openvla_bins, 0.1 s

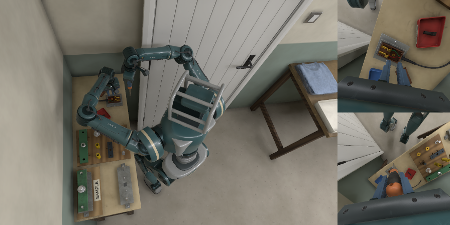R -206 -165 1191, -15 46 87, -18 86 -48, 33. L -368 -122 1401, -15 46 87, -91 29 -31, 18. Base. Camera 1307, 15 -45 -88

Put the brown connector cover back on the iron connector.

128 128 128 128 128 128 0 109 118 130 134 112 99 41 128 128 128
